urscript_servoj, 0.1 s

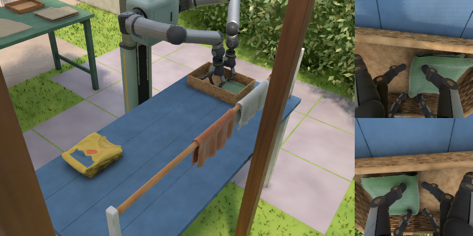R joints 98 7 -108 87 -67 9 -9, 520 39 829, 0 10 -99, -100 -1 0, 31, tips 0 -25 145, 23 102 130, 0 24 147, -23 102 130. L joints 108 32 -124 104 -58 11 -17, 516 151 826, 0 -10 -99, 100 2 -1, 32, tips 0 26 145, 23 -103 129, 0 -24 147, -23 -103 129. Torso joints 663. Base. Camera 1387 -1502 1908, -48 63 -61, 79 62 3
servoj([1.7041, 0.1210, -1.8926, 1.5199, -1.1687, 0.1613, -0.1657]) # right
rq_move(192) # right
set_thumb([0.000, -0.025, 0.145]) # right
set_index([0.023, 0.102, 0.130]) # right
set_middle([0.000, 0.024, 0.147]) # right
set_ring([-0.023, 0.102, 0.130]) # right
servoj([1.8795, 0.5519, -2.1596, 1.8219, -1.0046, 0.1871, -0.3050]) # left
rq_move(190) # left
set_thumb([0.000, 0.026, 0.145]) # left
set_index([0.023, -0.103, 0.129]) # left
set_middle([0.000, -0.024, 0.147]) # left
set_ring([-0.023, -0.103, 0.129]) # left
set_torso([0.663])
set_base([0.000, 0.000, 0.0000])

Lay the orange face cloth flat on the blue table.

servoj([1.7259, 0.1320, -1.8789, 1.5493, -1.1798, 0.1555, -0.1490]) # right
rq_move(170) # right
set_thumb([0.000, -0.032, 0.145]) # right
set_index([0.023, 0.103, 0.129]) # right
set_middle([0.000, 0.031, 0.147]) # right
set_ring([-0.023, 0.102, 0.129]) # right
servoj([1.9119, 0.5562, -2.1625, 1.8388, -1.0085, 0.2003, -0.2943]) # left
rq_move(171) # left
set_thumb([0.000, 0.032, 0.145]) # left
set_middle([0.000, -0.030, 0.147]) # left
set_ring([-0.023, -0.103, 0.130]) # left
set_torso([0.665])
set_base([0.000, 0.000, 0.0004])
